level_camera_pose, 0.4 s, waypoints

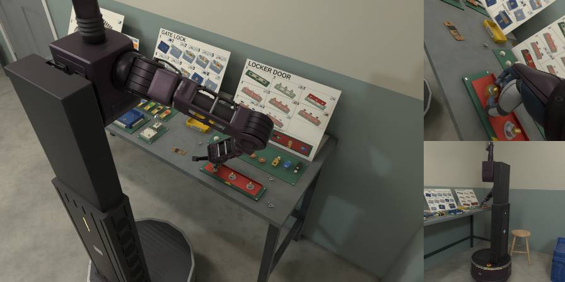R 17 979 898, 0 100 0, 11 0 99, 18, tips 13 18 90, 14 61 92, 5 37 57, -8 35 51, -18 34 46. Base. Camera 1803, 0 68 73, 100 0 0
R504745475500600500511500599018t500500500i500500500m500500500r500500500l500500500 B500500500

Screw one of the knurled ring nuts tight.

R504745475499600500432499574019t500499500i500501500m500500504r500499503l500499502
